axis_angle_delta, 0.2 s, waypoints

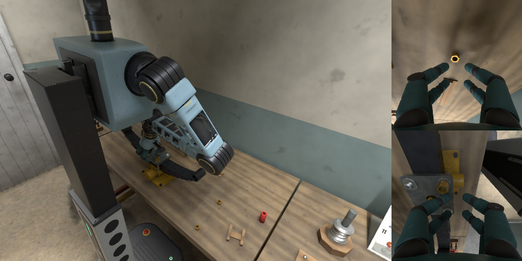R 158 4 155, 0 25 -97, -100 -1 0, 20, tips 18 -19 131, 19 18 131, -19 18 131, -19 -18 131. L 423 -3 50, 7 -24 -97, 95 30 0, 27, tips 18 22 131, 19 -22 131, -19 -22 131, -19 22 131. Base. Camera -245 -627 740, 64 56 -52, 66 -75 2

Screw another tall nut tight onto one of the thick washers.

right position: 0.2 -0.2 0.0; rotation: 0.10 -0.40 0.91 0.1; thumb: 0.0 0.0 0.0; index: 0.0 0.0 0.0; middle: 0.0 0.0 0.0; ring: 0.0 0.0 0.0
left position: 0.0 0.0 0.0; rotation: 0.53 -0.85 0.03 0.1; gripper: 2.7; thumb: 0.0 0.0 0.0; index: 0.0 0.0 0.0; middle: 0.0 0.0 0.0; ring: 0.0 0.0 0.0
base: 0.0 0.0 0.0
